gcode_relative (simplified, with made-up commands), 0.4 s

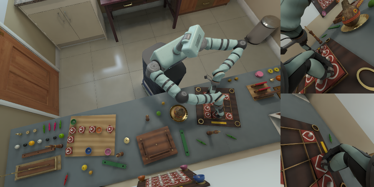R 667 61 48, 1 -2 -100, 99 -14 1, 5, tips 13 31 104, 21 50 105, 5 49 105. L 493 116 47, 0 -13 -99, -83 56 -8, 5, tips 13 -28 105, 21 -45 106, 5 -46 105. Base. Camera 567 -536 1182, -33 13 -94, 51 86 -7

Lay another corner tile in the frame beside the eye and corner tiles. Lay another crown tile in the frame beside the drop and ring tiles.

T1 G91 G1 X-1.0 Y-2.2 Z-1.9 A0.5 B-1.0 C-2.0 S0.0
T2 G91 G1 X0.8 Y-3.1 Z-2.2 A2.0 B-2.1 C-1.7 S0.0
